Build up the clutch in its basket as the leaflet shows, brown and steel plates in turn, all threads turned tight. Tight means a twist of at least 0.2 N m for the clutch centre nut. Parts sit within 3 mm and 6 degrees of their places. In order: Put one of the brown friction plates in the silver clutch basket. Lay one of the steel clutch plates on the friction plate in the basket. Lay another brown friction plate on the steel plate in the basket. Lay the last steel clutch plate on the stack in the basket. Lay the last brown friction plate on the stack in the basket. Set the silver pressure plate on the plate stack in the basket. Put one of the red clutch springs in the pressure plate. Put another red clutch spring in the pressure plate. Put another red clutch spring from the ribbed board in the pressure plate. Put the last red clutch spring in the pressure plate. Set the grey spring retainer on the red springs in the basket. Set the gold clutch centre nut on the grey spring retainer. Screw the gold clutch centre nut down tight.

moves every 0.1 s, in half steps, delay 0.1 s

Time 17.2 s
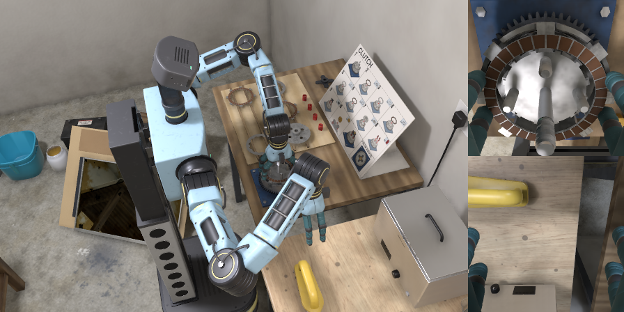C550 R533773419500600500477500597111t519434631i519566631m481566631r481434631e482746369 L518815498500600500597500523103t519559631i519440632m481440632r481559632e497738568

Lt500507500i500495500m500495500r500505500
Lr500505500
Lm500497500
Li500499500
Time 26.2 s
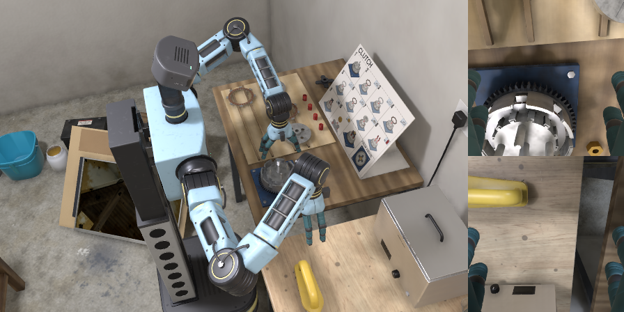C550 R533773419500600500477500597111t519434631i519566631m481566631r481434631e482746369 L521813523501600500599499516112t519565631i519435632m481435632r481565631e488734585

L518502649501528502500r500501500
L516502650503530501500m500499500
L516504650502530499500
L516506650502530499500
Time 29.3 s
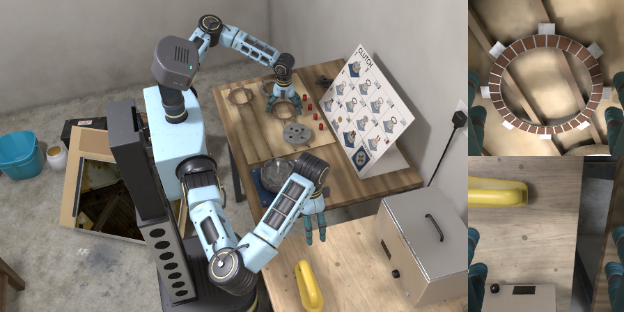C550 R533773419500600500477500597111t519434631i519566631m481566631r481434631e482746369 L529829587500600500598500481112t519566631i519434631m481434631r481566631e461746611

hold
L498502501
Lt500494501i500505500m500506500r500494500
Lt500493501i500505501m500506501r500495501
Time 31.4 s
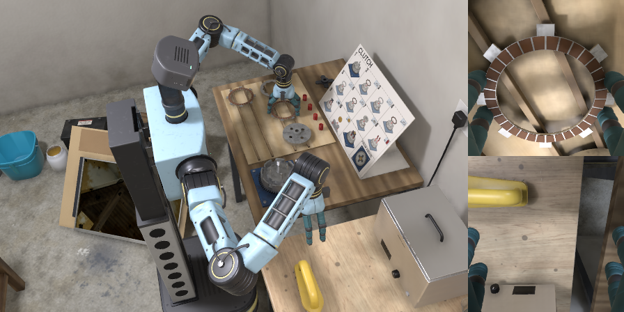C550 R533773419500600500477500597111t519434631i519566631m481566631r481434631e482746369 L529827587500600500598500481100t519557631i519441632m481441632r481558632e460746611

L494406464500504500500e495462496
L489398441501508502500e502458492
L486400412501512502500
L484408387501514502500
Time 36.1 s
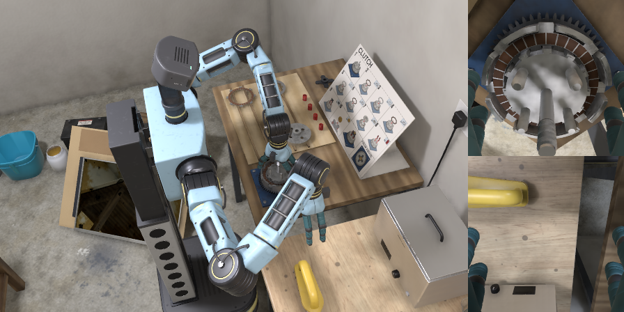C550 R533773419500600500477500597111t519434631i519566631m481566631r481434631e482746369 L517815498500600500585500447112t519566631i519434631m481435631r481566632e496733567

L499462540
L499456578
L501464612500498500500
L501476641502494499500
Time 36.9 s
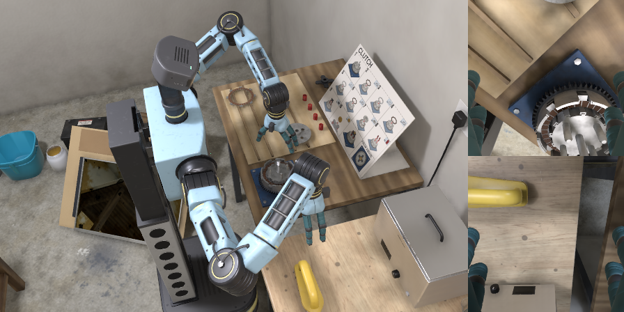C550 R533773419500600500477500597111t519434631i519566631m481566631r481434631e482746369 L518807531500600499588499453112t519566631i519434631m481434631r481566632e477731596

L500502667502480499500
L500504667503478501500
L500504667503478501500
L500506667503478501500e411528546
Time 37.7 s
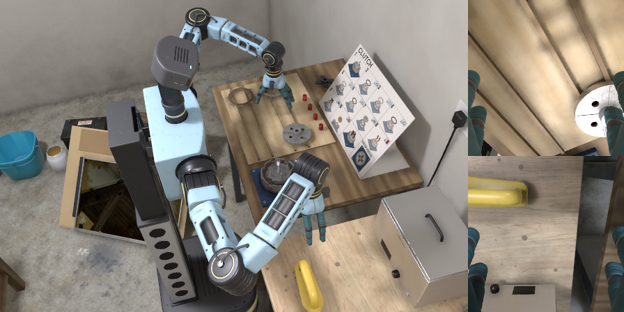C550 R533773419500600500477500597111t519434631i519566631m481566631r481434631e482746369 L519809586500600499597500474112t519566631i519434631m481434631r481566632e448741615

L500522663503484501500
L500528651
L499534630503492498500
L499538600
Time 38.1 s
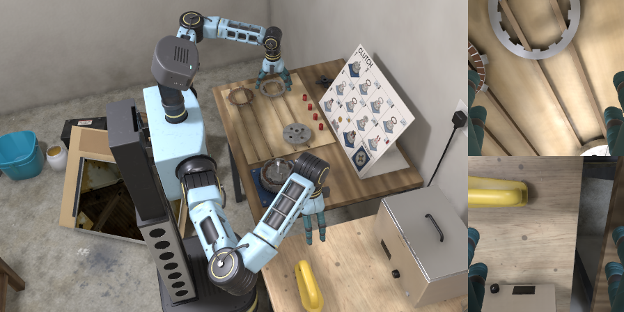C550 R533773419500600500477500597111t519434631i519566631m481566631r481434631e482746369 L520813612500600499598500482112t519566631i519434631m481434631r481566632e444745616

L498540569
L498530539
hold
hold
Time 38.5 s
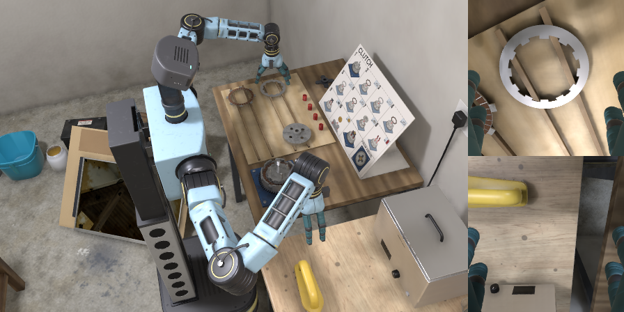C550 R533773420500600500477500597111t519434631i519566631m481566631r481434631e482746369 L520819623500600499599500483112t519566631i519434631m481434631r481566632e445747616

hold
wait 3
L499500498
L501498497
hold
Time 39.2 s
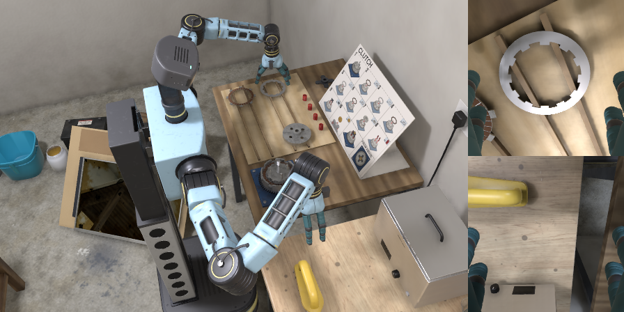C550 R533773419500600500477500597111t519434631i519566631m481566631r481434631e482746369 L520819623501600500599499483112t519566631i519434631m481434631r481566632e445747616

L499498498
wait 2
L496518500
L496536500499500503500
L494550499
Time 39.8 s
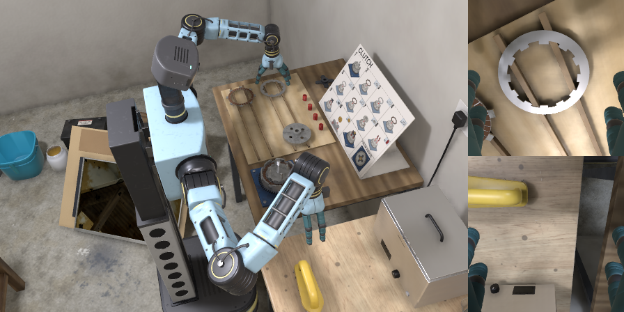C550 R533773419500600500477500597111t519434631i519566631m481566631r481434631e482746369 L520820623501600500599499483112t519566631i519434631m481434631r481566632e445748616

L494552499
L496544500
L496534500e503518501
L497520499
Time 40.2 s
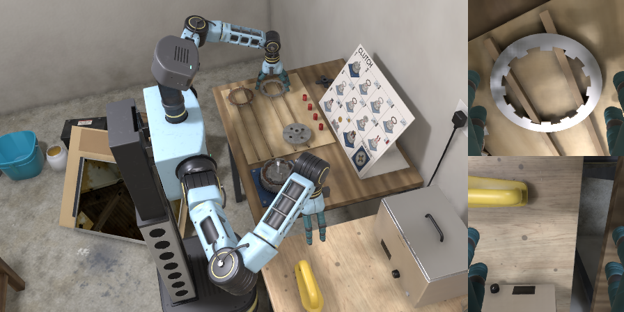C550 R533773419500600500477500597111t519434631i519566631m481566631r481434631e482746369 L519829623499600500599501483112t519566631i519434631m481434631r481566632e447750616

hold
hold
Lt500494500i500506500m500506500r500494500
Lt500492501i500505501m500505501r500495501
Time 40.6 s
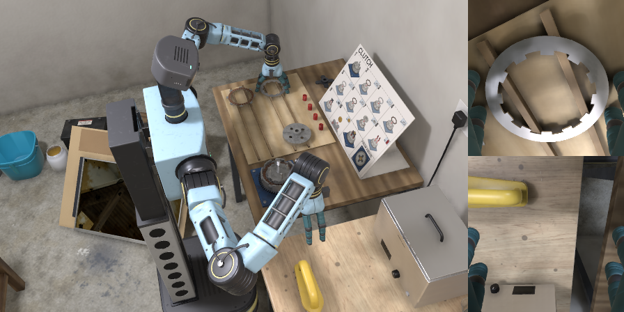C550 R533773419500600500477500597111t519434631i519566631m481566631r481434631e482746369 L519830623499600500599501483112t519566631i519435631m481434631r481566632e447751616

Lt500495501i500507502m500508502r500492502
Lt500496501i500507502m500508502r500492502
Li500507501
hold
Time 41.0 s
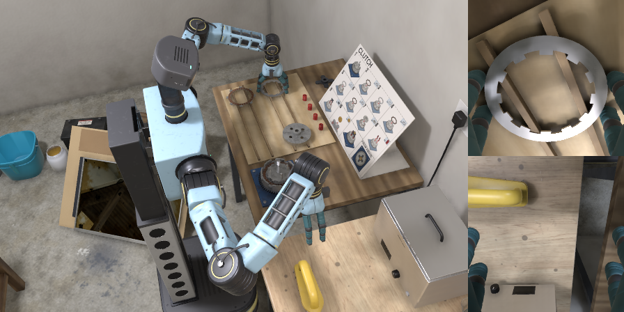C550 R533773419500600500477500597111t519434631i519566631m481566631r481434631e482746369 L519830623499600500599500483102t519559632i519441633m481442633r481559633e447751616

Lr500495500
Lt500498500m500504500
hold
Li500504501
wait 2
L497484499
L498468497
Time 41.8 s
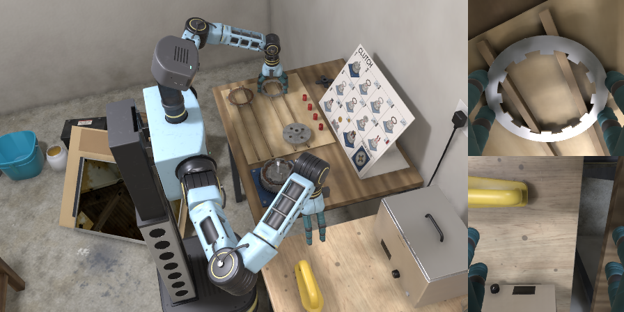C550 R533773419500600500477500597111t519434631i519566631m481566631r481434631e482746369 L519830623499600500599501483099t519558632i519443633m481444632r481557632e447751616

L498444485
L497426469
L496414441
L495410413
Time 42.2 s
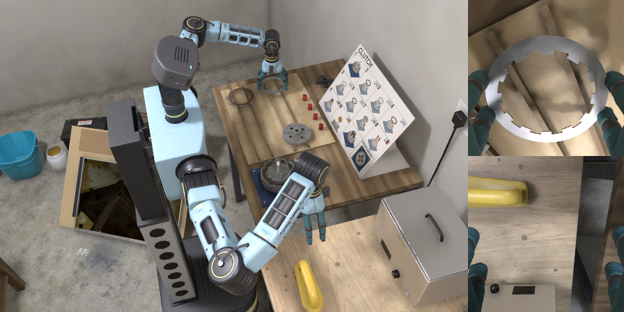C550 R533773420500600500477500597111t519434631i519566631m481566631r481434631e482746369 L519821620500600500599500483099t519558632i519443633m481444632r481557632e444749616

L497418386500502500500
L497428367500504500500
L496442354498506501500e528474492
L494452346498506501500e538468488
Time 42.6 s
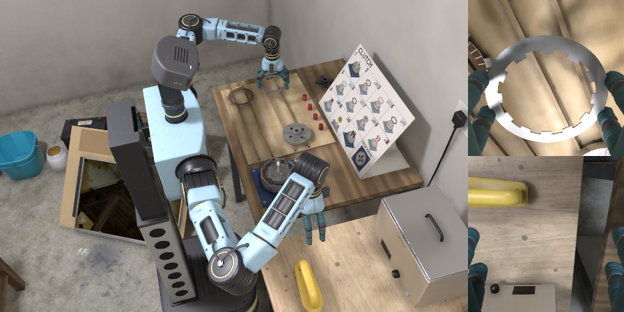C550 R533773419500600500477500597111t519434631i519566631m481566631r481434631e482746369 L519808602500600501598500482099t519558632i519443633m481444632r481557632e445746616

L493462342498506501500e549464484
L492468340498506501500
L494474339498506501500
L494480339498506501500
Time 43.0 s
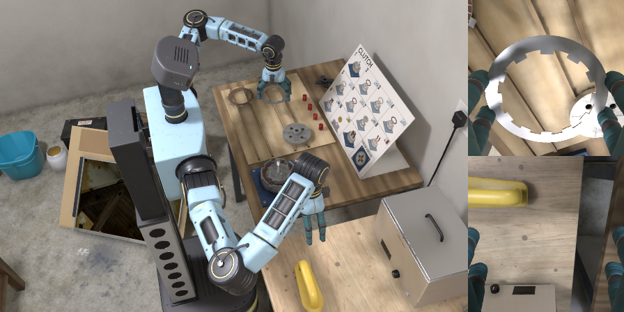C550 R533773419500600500477500597111t519434631i519566631m481566631r481434631e482746369 L519802576500600501598500479099t519558632i519443633m481444632r481557632e454740613

L493484337498506501500
L493488337498506501500e595464441
L493490337496506500500e599464424
L493492337496506500500
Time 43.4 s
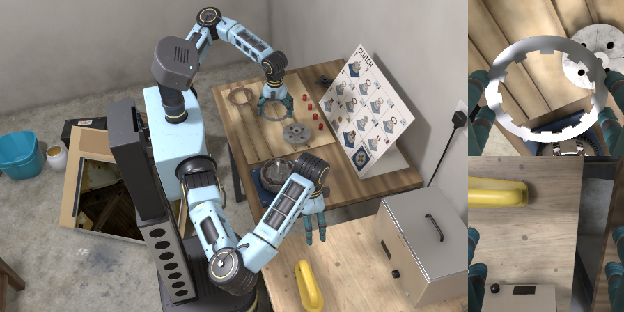C550 R533773419500600500477500597111t519434631i519566631m481566631r481434631e482746369 L518799549500600502597501476099t519558632i519443633m481444632r481557632e470734603

L493494337497506499500
L493496337497506499500r500495502
L493500337
L493508344496504500500i500503500r500495501
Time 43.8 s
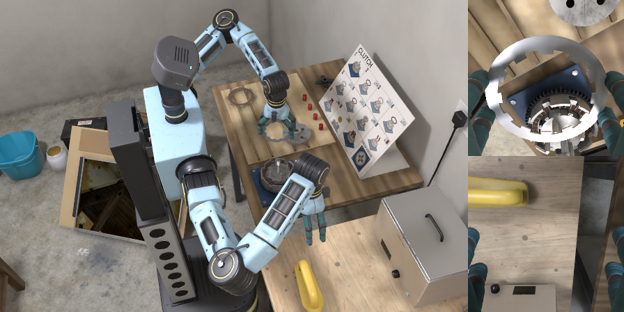C550 R533773419500600500477500597111t519434631i519566631m481566631r481434631e482746369 L518798522500600501596501473099t519558632i519443633m481444632r481557632e485730586

L492526366
L493544394e548514407
L494554430i500503501
L495554461r500496501
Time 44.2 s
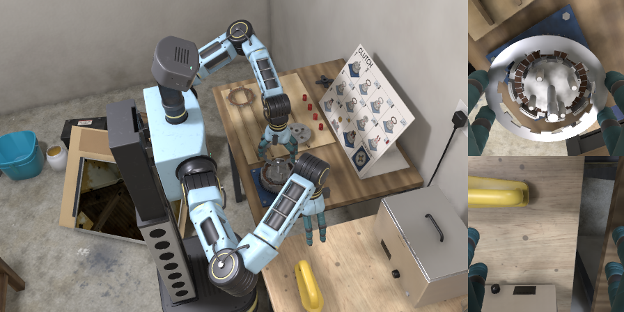C550 R533773419500600500477500597111t519434631i519566631m481566631r481434631e482746369 L517803501499600501596501471099t519558632i519443632m481444632r481557632e494731571

L496540482
hold
hold
hold
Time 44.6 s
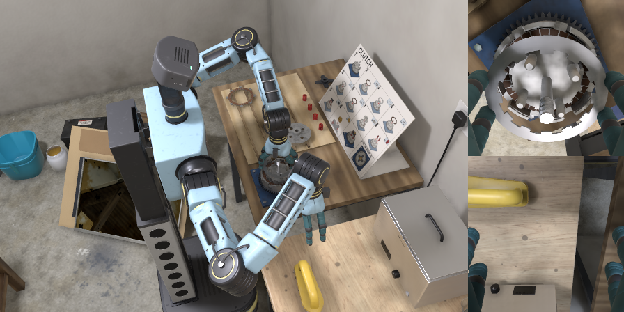C550 R533773419500600500477500597111t519434631i519566631m481566631r481434631e482746369 L517809497499600500596500471099t519558632i519443632m481444632r481557632e496733568

hold
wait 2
L498498504
hold
hold
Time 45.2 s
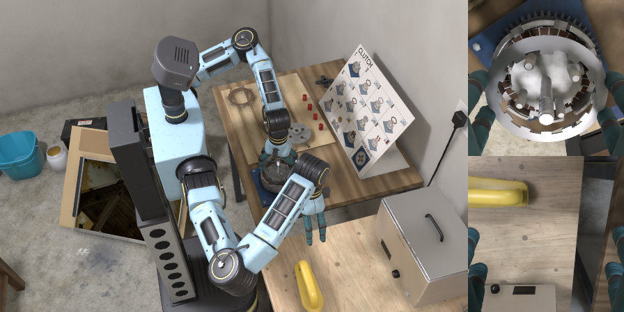C550 R533773419500600500477500597111t519434631i519566631m481566631r481434631e482746369 L517809497500600500596500471099t519558632i519443632m481444632r481557632e496733569

L497500502
hold
hold
L497506502502500499500
L497514502504500500500
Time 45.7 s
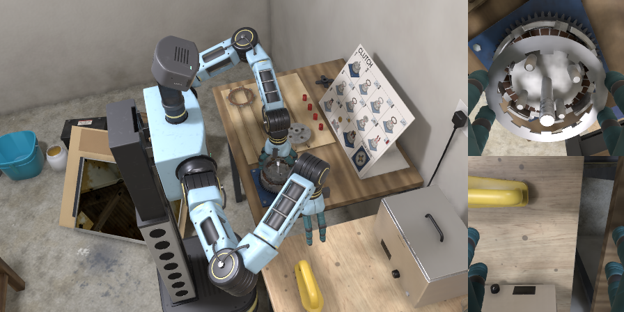C550 R533773419500600500477500597111t519434631i519566631m481566631r481434631e482746369 L517809498500600500596500471099t519558632i519443632m481444632r481557632e496734568

L498520501
L498524501
L498522501
L499518503
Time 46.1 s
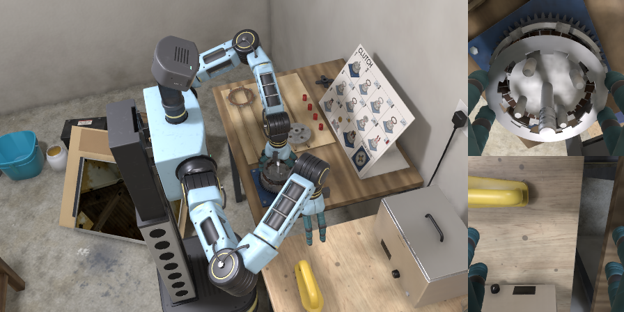C550 R533773419500600500477500597111t519434631i519566631m481566631r481434631e482746369 L517813498499600502596501471099t519558632i519443632m481444632r481557632e496735567

L498512504
L497508502i500502501m500503501r500497501
Lt500499500i500501500m500501500r500499500
Lt500501500i500499500m500499500r500501500
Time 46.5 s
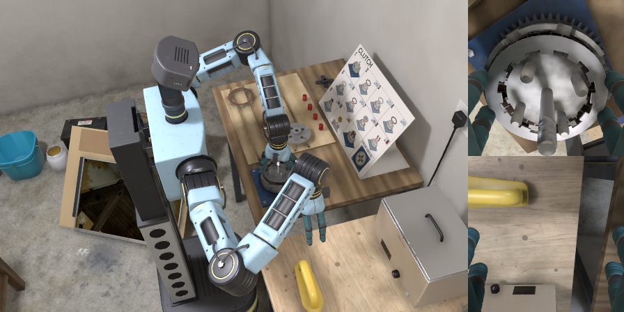C550 R533773419500600500477500597111t519434631i519566631m481566631r481434631e482746369 L517815498500600502596501471099t519558632i519443633m481443632r481558632e497736567

Lt500504500i500497500m500497500r500503500
Lt500506500i500495500m500495500r500505500
Lt500506500i500494500m500493500r500506500
Li500495499m500494499r500505499
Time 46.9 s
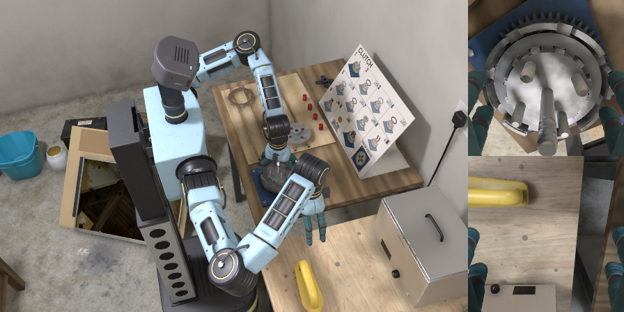C550 R533773419500600500477500597111t519434631i519566631m481566631r481434631e482746369 L517815498500600502596501471110t519564632i519438632m481438632r481563632e497736567

hold
Li500498499
hold
Lm500499500r500501500
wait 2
L495476515
L490456530
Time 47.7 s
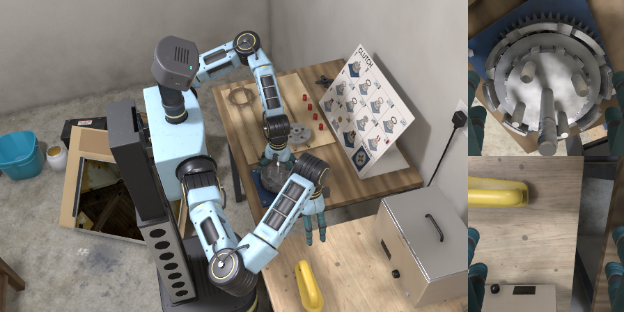C550 R533773419500600500477500597111t519434631i519566631m481566631r481434631e482746369 L517814498500600502596501471112t519566632i519434631m481434631r481566631e497735567

L481446564
L471452598500498500500
L462466628500496500500
L457478647500492500500
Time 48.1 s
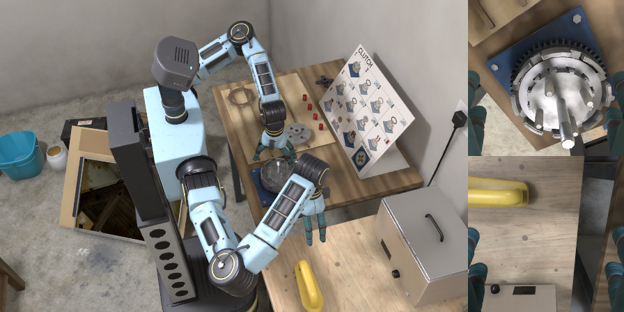C550 R533773419500600501477499597111t519434631i519566631m481566631r481434631e482746369 L514807509500600501596500472112t519566632i519434631m481434631r481566631e492732576

L454490653500488500500e398500627
L454496656501486502500e384510620
L452500654501486502500e371522611
L454502656501486502500e358536600
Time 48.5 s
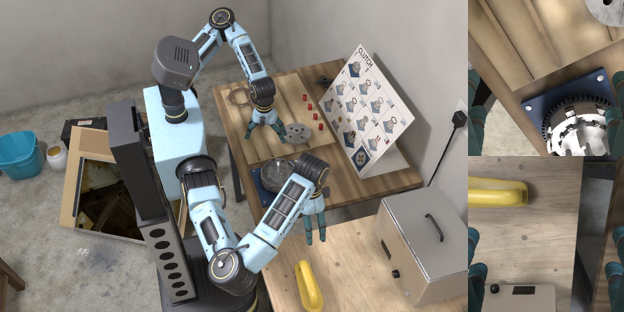C550 R533773419500600501477499597111t519434631i519566631m481566631r481434631e482747369 L506805537501600500598499479112t519566632i519434631m481434631r481566631e470733603

L454504656501484502500
L454506656501484502500
L454508656501484502500
L454512656501484502500
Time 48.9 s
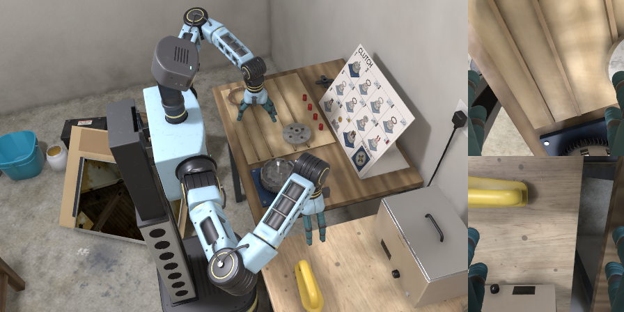C550 R533773419500600501477499597111t519434631i519566631m481566631r481434631e482747369 L500805560501600499599499487112t519566632i519434631m481434631r481566631e450739614

L454514656503484501500
L452518654503484501500
L452522654503486501500
L453528652503488501500
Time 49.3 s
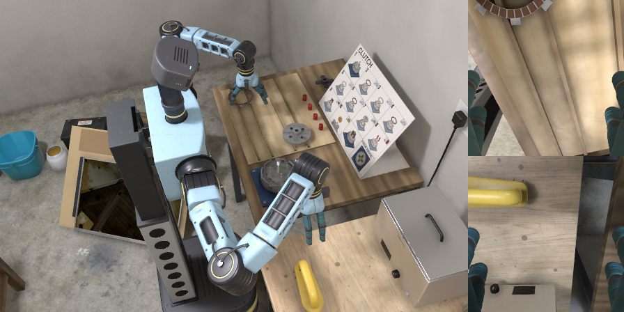C550 R533773419500600500477500597111t519434631i519566631m481566631r481434631e482746369 L493808585501600499600499496112t519566632i519434631m481434631r481566631e425753617

L456534638e429546476
L464540619503494501500e450536480
L472546588
L480548559
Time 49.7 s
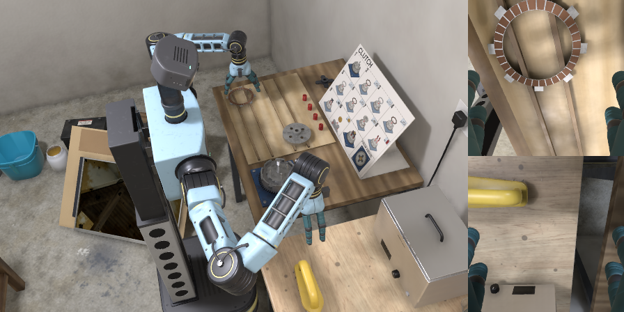C550 R533773419500600500477500597111t519434631i519566631m481566631r481434631e482746369 L486814609501600499600499501112t519566632i519434631m481434631r481566631e409762613

L490534532
L492518514503500501500
L496506505
hold
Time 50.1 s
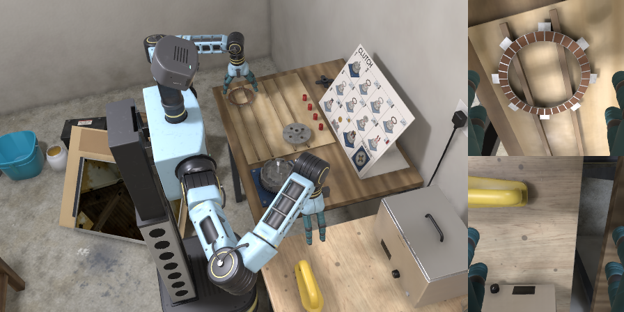C550 R533773419500600500477500597111t519434631i519566631m481566631r481434631e482746369 L485819613501600500600499501112t519566632i519434631m481434631r481566631e408763612

hold
hold
hold
L499498498
L501498497
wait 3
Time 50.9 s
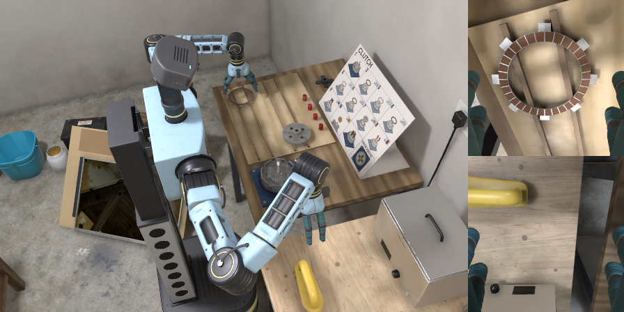C550 R533773419500600500477500597111t519434631i519566631m481566631r481434631e482746369 L485819613500600500600500501112t519566632i519434631m481434631r481566631e408763612

L496518498
L496534498
L494548499
L494548499
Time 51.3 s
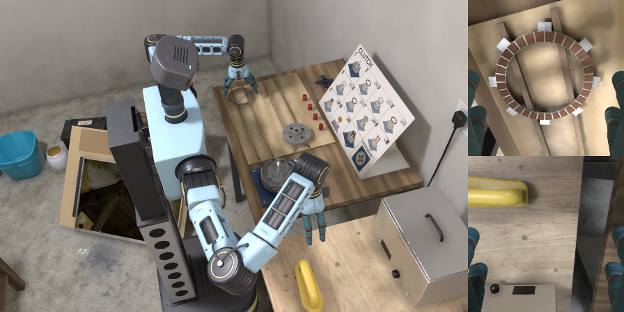C550 R533773419500600500477500597111t519434631i519566631m481566631r481434631e482746369 L485823613500600500600500501112t519566632i519434631m481434631r481566631e408762612

L496542498500500500500e508484505
L496532498e508484505
L499518498e509490504
L499508498500500500500
